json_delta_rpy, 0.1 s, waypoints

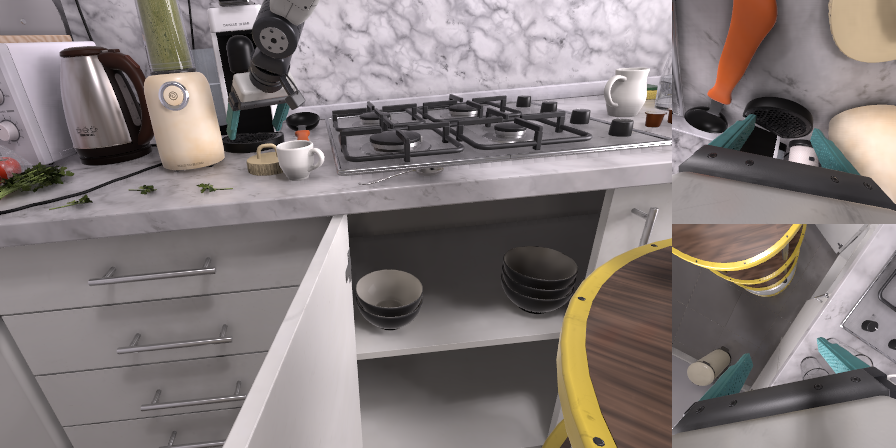R 507 73 1122, 0 0 -100, 0 100 0, 110. L 175 950 960, 20 68 -71, -96 28 0, 94. Camera -341 251 1117, 66 62 -43, 66 -75 -7

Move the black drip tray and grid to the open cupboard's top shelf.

{"right": {"position": {"x": 0.6, "y": 0.0, "z": -0.4}, "rotation": {"roll": 0.1, "pitch": -0.1, "yaw": 0.0}}, "left": {"position": {"x": 5.9, "y": -3.0, "z": 8.9}, "rotation": {"roll": 0.0, "pitch": 0.1, "yaw": 8.1}, "grip": 1.00}}
